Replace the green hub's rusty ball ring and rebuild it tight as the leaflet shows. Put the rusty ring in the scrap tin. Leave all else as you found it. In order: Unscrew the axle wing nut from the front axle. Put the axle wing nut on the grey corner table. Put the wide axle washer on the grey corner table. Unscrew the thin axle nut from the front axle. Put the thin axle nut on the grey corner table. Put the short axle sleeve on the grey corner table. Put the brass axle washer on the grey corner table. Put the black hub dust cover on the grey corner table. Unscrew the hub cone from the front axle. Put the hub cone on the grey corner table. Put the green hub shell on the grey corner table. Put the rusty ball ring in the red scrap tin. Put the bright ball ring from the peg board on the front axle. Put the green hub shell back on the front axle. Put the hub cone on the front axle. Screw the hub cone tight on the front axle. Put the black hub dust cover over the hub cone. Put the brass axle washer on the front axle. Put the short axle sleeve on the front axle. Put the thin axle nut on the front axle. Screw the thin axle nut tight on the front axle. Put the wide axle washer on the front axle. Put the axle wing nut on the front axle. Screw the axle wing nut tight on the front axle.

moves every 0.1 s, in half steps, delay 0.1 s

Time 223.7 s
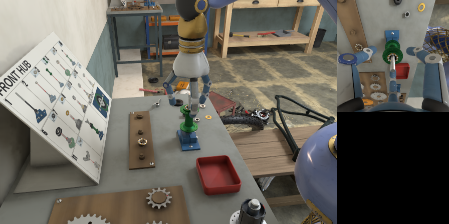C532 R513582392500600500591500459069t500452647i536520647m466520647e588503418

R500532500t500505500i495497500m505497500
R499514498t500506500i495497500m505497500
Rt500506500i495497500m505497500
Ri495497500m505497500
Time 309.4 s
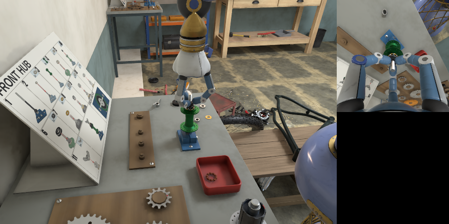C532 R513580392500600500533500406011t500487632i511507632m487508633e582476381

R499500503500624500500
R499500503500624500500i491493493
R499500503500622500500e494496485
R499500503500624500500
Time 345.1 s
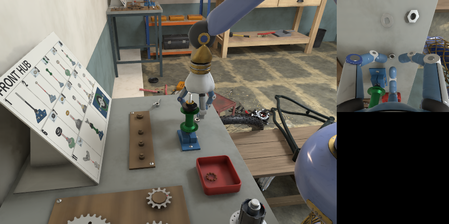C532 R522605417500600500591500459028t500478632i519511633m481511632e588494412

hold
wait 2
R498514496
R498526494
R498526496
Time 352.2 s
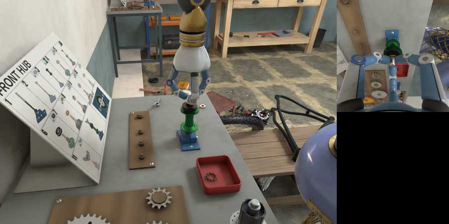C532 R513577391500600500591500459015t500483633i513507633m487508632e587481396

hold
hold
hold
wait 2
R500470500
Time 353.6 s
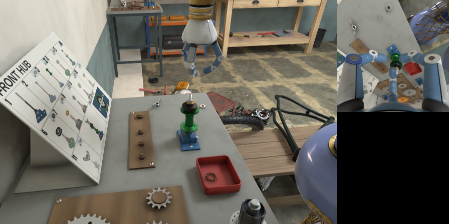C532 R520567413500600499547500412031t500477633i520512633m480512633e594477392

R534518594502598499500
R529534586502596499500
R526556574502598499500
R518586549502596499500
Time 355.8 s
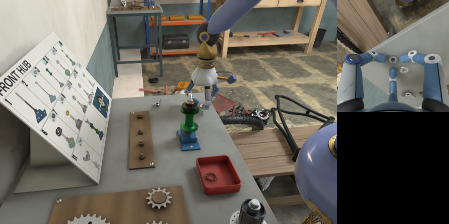C532 R529610439500600500419500441031t500477633i520512633m480512633e583493408

R500502500
hold
Rt500505500i495497500m504497500
hold
Rt500505500m504497500
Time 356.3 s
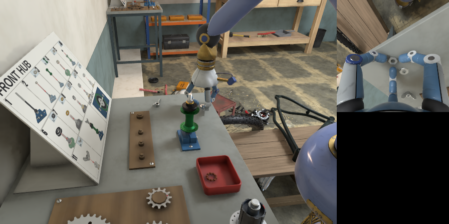C532 R529610439500600500419500441026t500479633i518511633m481511633e582493408

Rt500504500i495497500m505497500
Rt500503500i495497500
Rt500503500i495497500m505498500
Rt500504500i495497500m505497500
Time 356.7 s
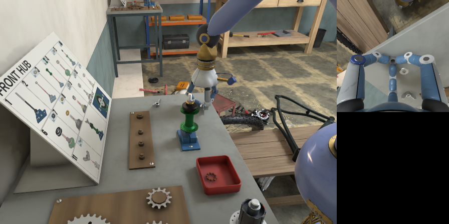C532 R529610439500600500419500441015t500484633i512507633m487508633e582493408

Rt500504500i495497500m505497500
Rt500504500i495497500m505497500
Rt500505500i500500499m500500499
Rt500505500
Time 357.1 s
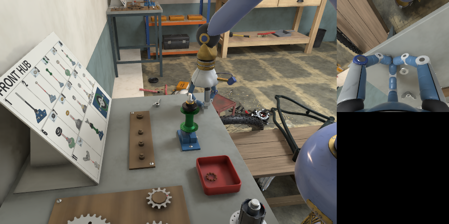C532 R529610439500600500419500441003t500489633i507504633m492505633e582493408

Rt500505500
Ri500499500m501500500
Rt500501498i495497498m504498498
Rt500503496i492495495m508495495
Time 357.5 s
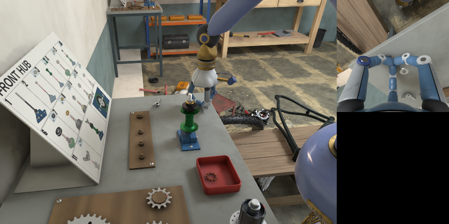C532 R529610439500600500419500441002t500494633i509505633m491506632e582493408

Rt500506495i490494493m510494493
Rt500503498i495497497m503498498
Rt500500499i498499498m501499499
Rt500493501i504503500m495503501
Rt500486502i511506500m489506501
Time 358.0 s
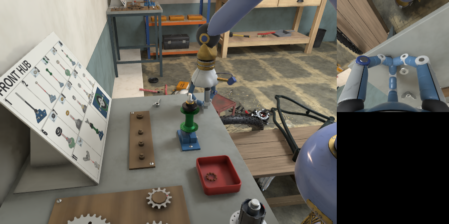C532 R529610439500600500419500441000t500492631i507504632m493504631e582493408

Rt500485502i513508501m487508502
Rt500490500m490506501
Rt500494500i506503501
Rt500496500
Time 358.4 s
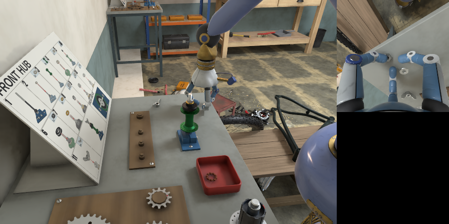C532 R529610439500600500419500441028t500478633i519511633m481511633e582493408

Rt500499500
R500492500
R500476500t500501500
R500472500
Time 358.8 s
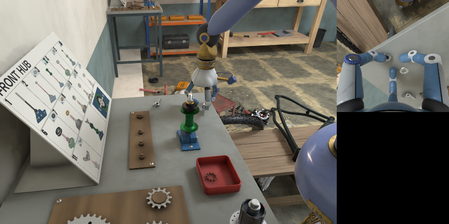C532 R529609439500600500419500441031t500476633i520512633m480512632e582493408

R500480500
R500490500
hold
hold
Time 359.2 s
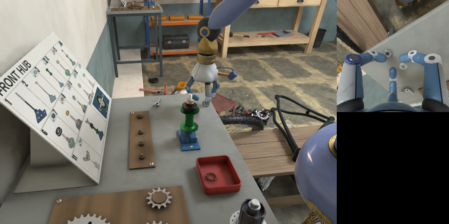C532 R529605439500600500419500441031t500476633i520512633m479512632e584491407

hold
R503488503
R509478505
R515488509500498500500
R518508512
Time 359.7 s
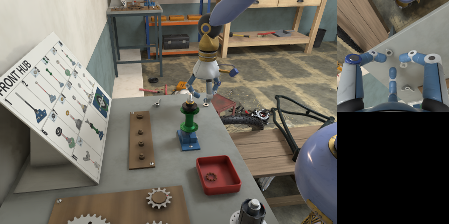C532 R530603440500600500419500441031t500476633i520512633m479512632e585490406

R513516510
R506512504
hold
hold
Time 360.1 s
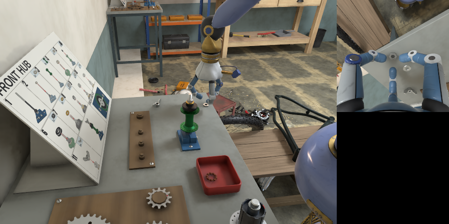C532 R533605441500600500420500440031t500476633i520512633m479512632e586491407

hold
R500512500500498500500
R500524500
R500526500
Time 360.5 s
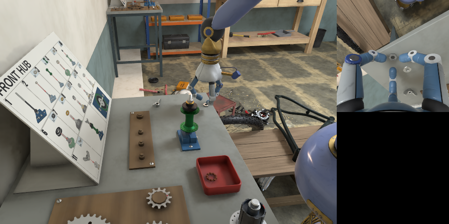C532 R533607441500600500420500439031t500476633i520512633m479512632e585491408

R499518498
hold
R500502500
hold
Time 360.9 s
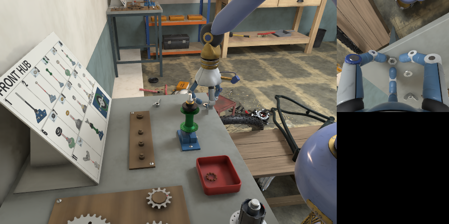C532 R533610441500600500420500439031t500476633i520512633m479512632e584493409

Rt500505500i495497500m504498500
hold
Rm504498500
Rt500504500i495497500m504497500
Ri495497500m504497500
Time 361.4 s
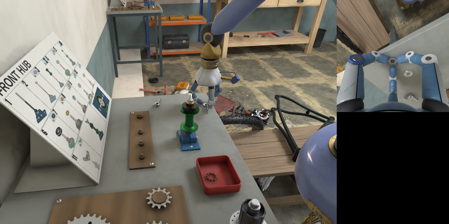C532 R533610441500600500420500439022t500481633i516509633m483510632e584493409

Rt500504500i495497500m504497500
Rt500504500i495497500m504498500
Rt500504500i495497500m504498500
Rt500504500i495497500m504498500
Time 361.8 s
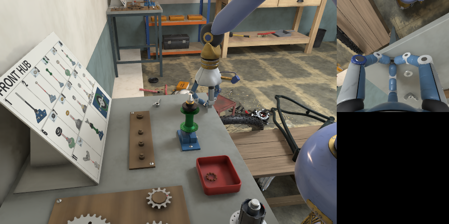C532 R533610441500600500420500439010t500486633i510506633m488507633e584493409

Rt500505500i495497499m504498500
Rt500505500i496498499m504498500
Rt500505500m504498500
Rt500505500i499500500m505497500
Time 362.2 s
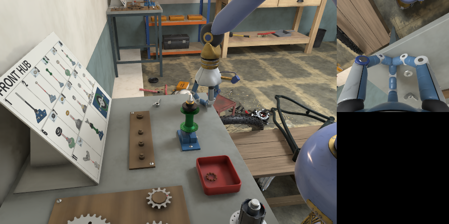C532 R533610441500600500420500439001t500491633i506503633m492505633e584493409

Rt500502498i497498497m503499498
Rt500504496i493495494m506497495
Rt500507494i488493491m509494492
Rt500508495m510494493
